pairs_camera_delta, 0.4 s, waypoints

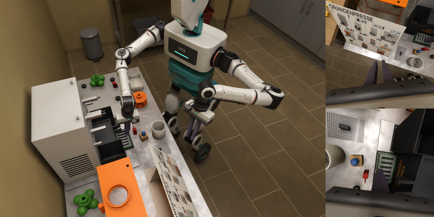R -214 145 1352, -12 69 72, -92 19 -33, 0. L 132 126 1053, -17 78 60, -73 -51 45, 17. Base. Camera 1190, 0 -66 -75

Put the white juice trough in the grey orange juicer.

R: position x=+13 y=-116 z=+59 rotation rx=-0.5 ry=-9.4 rz=-20.3 grip=+40 | L: position x=+0 y=+0 z=+0 | base forward=+0 left=+0 turn_left=+0.0
